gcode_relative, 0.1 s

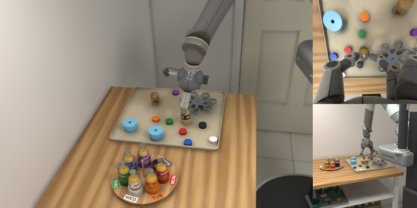R 573 -43 91, 15 -9 -98, -27 -96 5, 27, tips 0 -27 175, 30 122 160, 0 24 178, -30 125 157. Camera 649 1055 864, 3 -82 -57, -100 2 -8

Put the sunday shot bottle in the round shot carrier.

G91 G1 X0.0 Y0.0 Z0.0 A0.0 B0.0 C0.0 S20.3
M100 (thumb) 0.0 0.8 1.0
M100 (middle) 0.0 -1.1 1.0
